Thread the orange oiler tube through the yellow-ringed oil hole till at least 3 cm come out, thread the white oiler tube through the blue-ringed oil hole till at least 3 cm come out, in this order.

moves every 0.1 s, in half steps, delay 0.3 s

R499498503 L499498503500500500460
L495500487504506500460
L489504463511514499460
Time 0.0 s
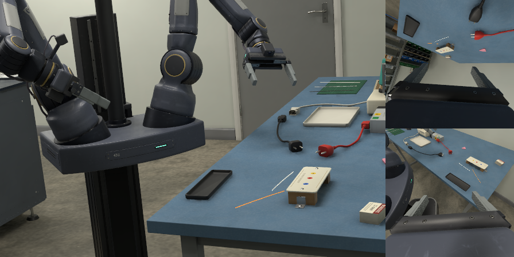C514 R440572627575559528539494408110e375497675 L553581697515556418595514527110e499490770

L484510440517522498500
L479514423520526496460
L476516413521528493460
L475520407521530493467
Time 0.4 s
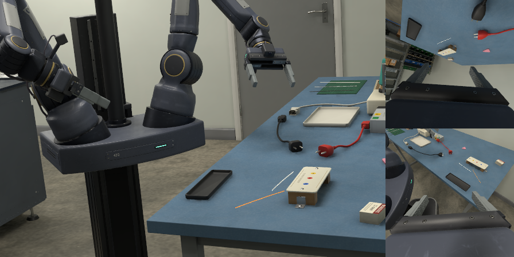C514 R440572628575559528539494408110e375497675 L552582692509560421597512520094e500490769

L473522403521530493500
L473524408519530492500
L472528404518530491500
L473530406519530490500
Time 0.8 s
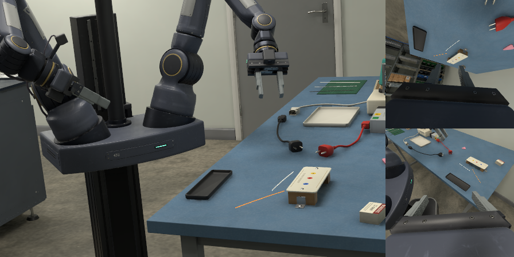C514 R440572627575559528539494408110e375497675 L547587672496573431600506500040e514492763

L473530406518530488500
L473532408518530488500
L473534410518530488500
L474536412518530486500
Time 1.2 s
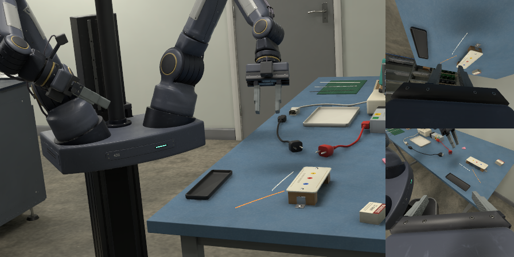C514 R440572627575559528539494408110e375497675 L541593651487582445597501477040e528498746

L476536417518530486500
L478534425518528486500
L479532432517528484500
L481532435518528483500
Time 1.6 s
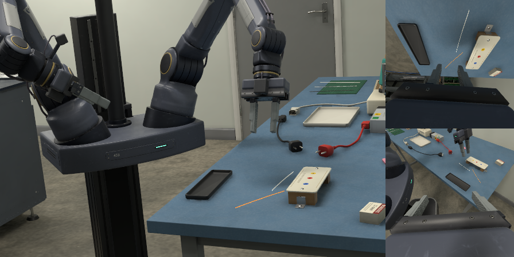C514 R440572627575559528539494408110e375497675 L535601631484591461589497456040e531506722

L482532441519530485500
L484530449519528485500
L488530456518526483500
L489528463518526483500
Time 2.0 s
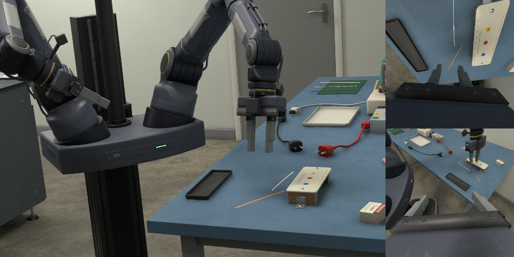C514 R440572627575559528539494408110e375497676 L531608615488597478577495437040e527517701

L492522472518524486500
L495518482515518490500
L499510494508510494500
hold
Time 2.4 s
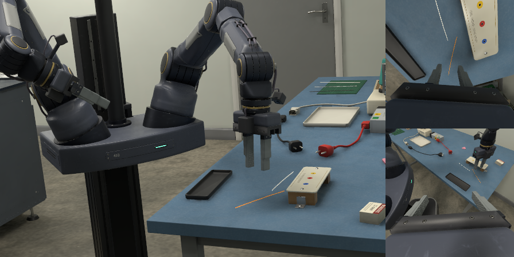C514 R440572627575559528539494408110e375497676 L528615606496600494562498422040e520531685

hold
L499498503500500500500
L499498503500500500470
L501516502
L503544501
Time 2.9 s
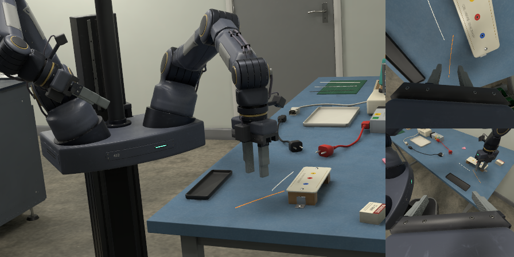C514 R440572627575559528539494408110e375497676 L528617604500600500557500418040e516538679

L503560501
L500558500
L500544500
L499530503
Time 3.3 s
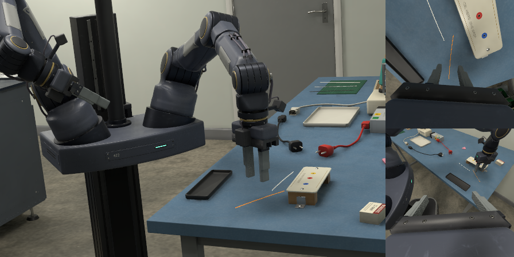C514 R440572627575559528539494408110e375497676 L528622604500600500557500418037e516541678

L501514502
hold
hold
hold
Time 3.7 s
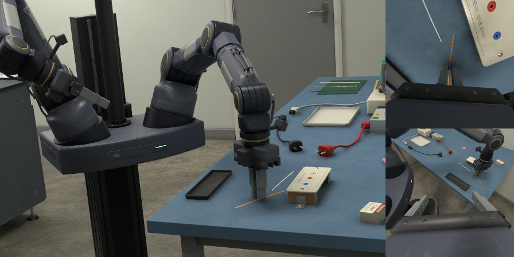C514 R440572627575559528539494408110e375497676 L528632603500600500557500418009e516546676

hold
L500500504500500500497
hold
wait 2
L501498502500500500497
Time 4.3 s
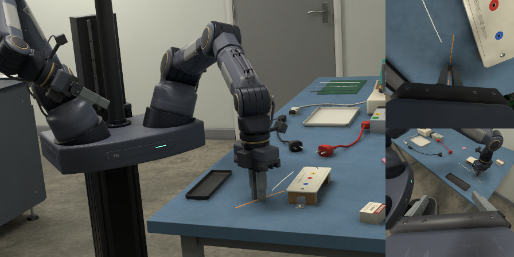C514 R440572627575559528539494408110e375497675 L528632603500600500557500418009e516546676

L501488502
L499474503
L499456503
L501450502
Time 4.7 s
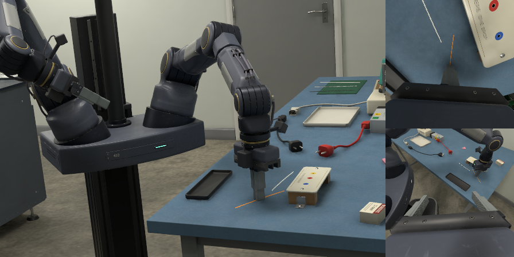C514 R440572627575559528539494408110e375497675 L528632604500600500557500418000e516546676

L501468502
hold
L499498503
hold
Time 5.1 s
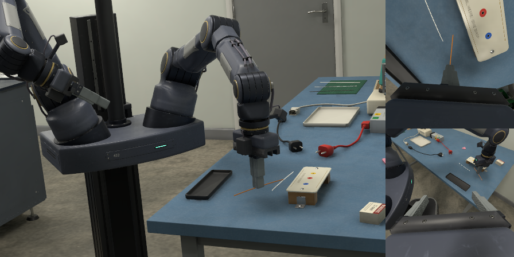C514 R440572627575559528539494408110e375497676 L528624604500600500557500418000e516542678

L501496502501500497500
L502490504503504489500
L505484504506508481500
L511476508508512473500
L517472511510512468500
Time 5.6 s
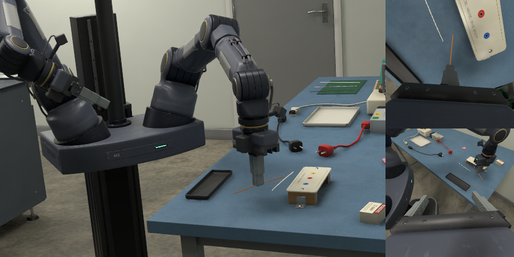C514 R440572627575559528539494408110e375497676 L528623604502600501556500417000e515542678

L523470513511512465500
L529470516511512465500
L536470517511514465500e477490499
L540470520512514467500
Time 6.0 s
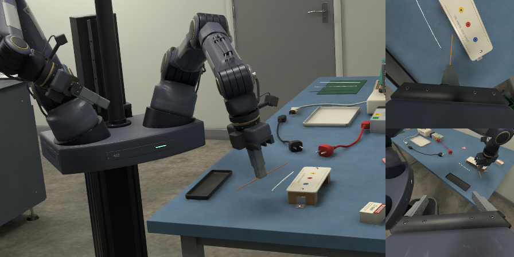C514 R440572627575559528539494408110e375497676 L531618605523597506549494413000e509539676

L544472522512514467500
L546472523511512465500
L548472522509512466500
L549474524511514465500
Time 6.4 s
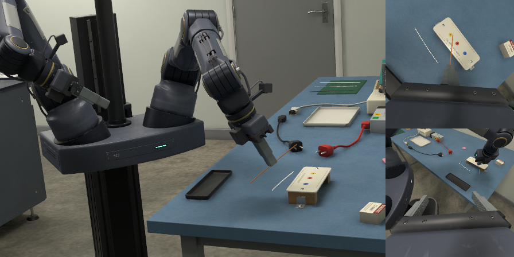C514 R440572627575559528539494408110e375497675 L539612608548587511537491408000e503536676

L549478524511514465500
L548480522512512467500
L547482520512512467500
L544486519511514465500
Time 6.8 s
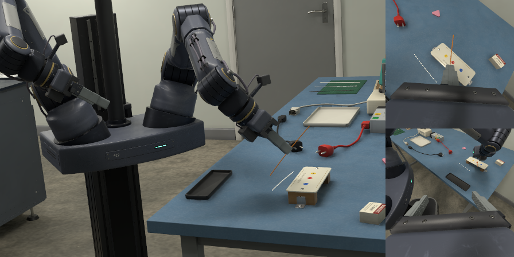C514 R440572627575559528539494408110e375497675 L549607613569571511525490404000e498533677

L542490519509514466500
L538492516509512466500
L533498512511512465500
L529502507510512468500
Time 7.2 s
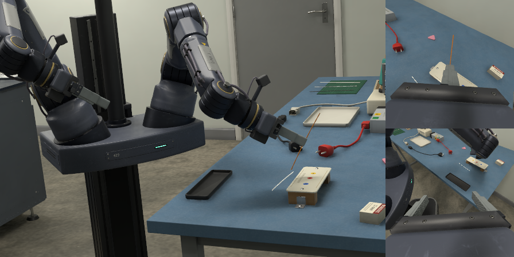C514 R440572627575559528539494408110e375497675 L559603617586550508513493401000e493532677

L519504506507510476500
L512502505505506484500
hold
hold
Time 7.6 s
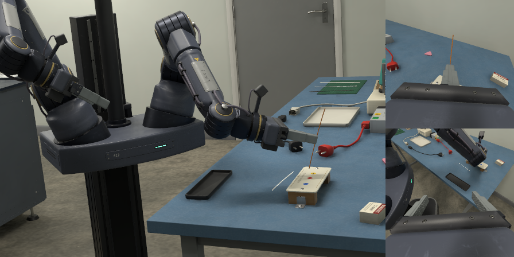C514 R440572627575559528539494408110e375497675 L566603618596528503503499400000e487538674

hold
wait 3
L501498506
hold
hold
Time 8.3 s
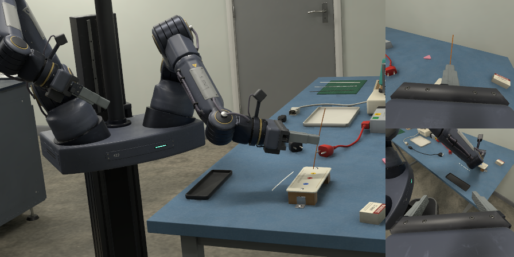C514 R440572627575559528539494408110e375497675 L567604619597523502502500400000e485540673

L501500502
L500506500
L499510498
L500510500
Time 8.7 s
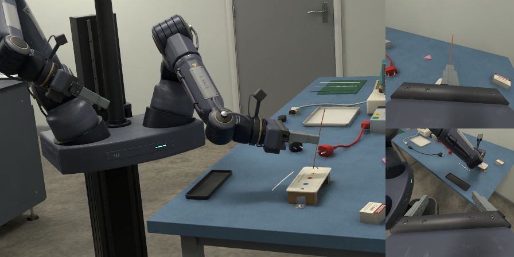C514 R440572627575559528539494408110e375497675 L567603619597523502502500400000e485540673

L501508502
L501508502
L499508503
L500510504499500503500
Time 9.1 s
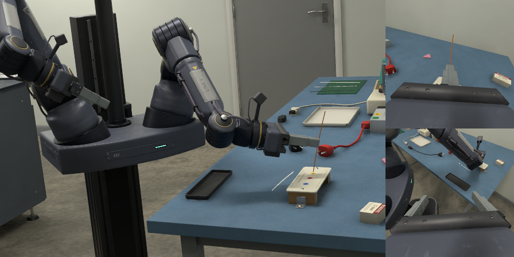C514 R440572627575559528539494408110e375497675 L567606618597523502502500400000e485542672

L502514504499502507500
L502518504501500511500
L500522504500500513500
L499526503499500514500
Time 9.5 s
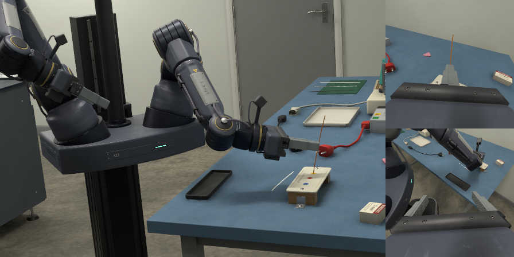C514 R440572627575559528539494408110e375497675 L567608618597524501501500400000e485543672

L499524503499500514500
L497522504500500513500
L496520505500500509500
L495518503499500507500
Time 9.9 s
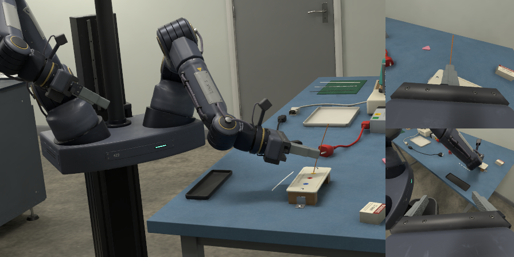C514 R440572627575559528539494408110e375497675 L567613619594533501501500400000e488542672

L495516503499500507500e513502500
hold
L499502503
hold
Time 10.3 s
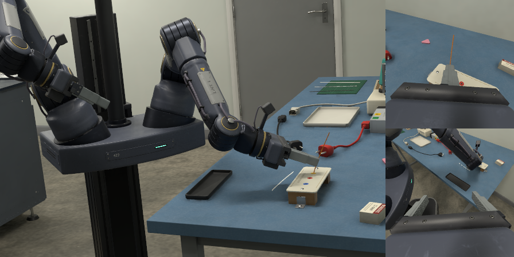C514 R440572627575559528539494408110e375497675 L566618619592540501501500400000e490542672

hold
L499498503500500500516
hold
hold
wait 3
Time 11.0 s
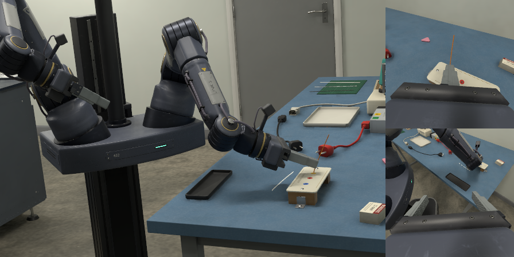C514 R440572627575559528539494408110e375497675 L565618619591541501501500400000e491542672

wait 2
L489490506497494506500
L477482508491488514500
L472480508487484518500
L473484512487480523524
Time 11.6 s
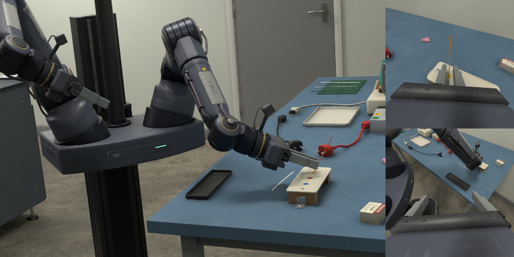C514 R440572627575559528539494408110e375497675 L565618619591541501501500400016e491542672

L476488515486478525500
L481488515485478526500
L482492517484476525500
L482494517485478524500
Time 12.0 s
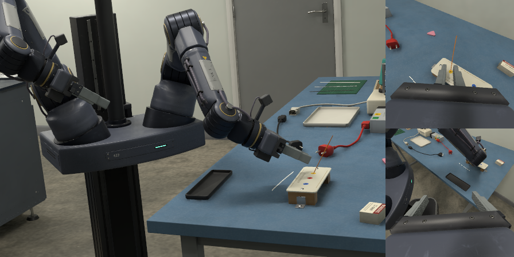C514 R440572627575559528539494408110e375497675 L560615620585553508513493401016e493536675

L483496516486478525500
L486496516486478525500
L486496516485478524500
L486498516485478524500
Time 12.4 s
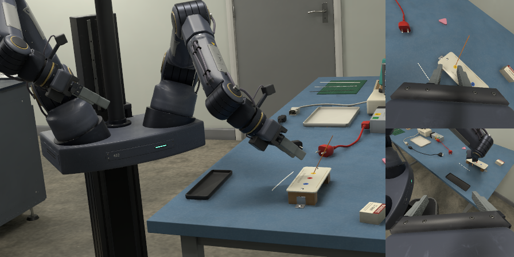C514 R440572627575559528539494408110e375497675 L555613623572568514531486406040e498530679

L486500516486478525500
L487500518485478526500
L488500516485478526500
L488500516485478524500
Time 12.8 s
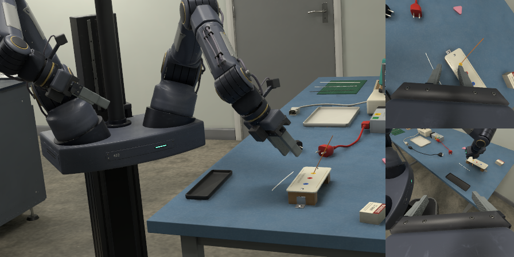C514 R440572627575559528539494408110e375497675 L552613626555582516549484414040e504525683

L488502516485478524500
L491504516486478525500
L491504514486478525500
L491506514485478526500
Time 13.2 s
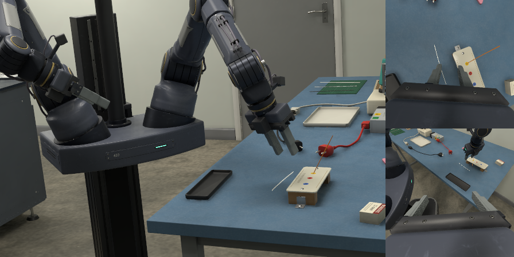C514 R440572627575559528539494408110e375497675 L549613629536592514565486426040e511521688

L491508514484478525500
L493510513485478524500
L496508509488482520500
L498508505491488514500
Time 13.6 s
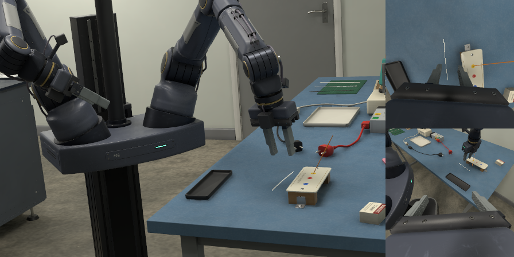C514 R440572627575559528539494408110e375497675 L547615632516598508579492439040e518519693

L497504504495494507500
L499500503
hold
hold
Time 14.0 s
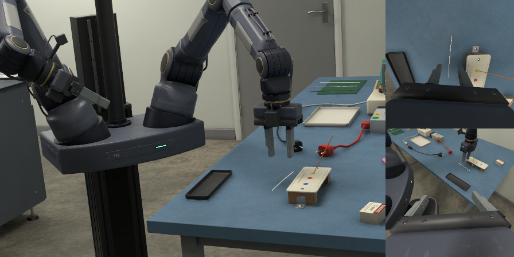C514 R440572627575559528539494408110e375497675 L546617633501600500587499450040e524518698

L498528501500500500470e510518490
L500554500
L501562502
L501554502
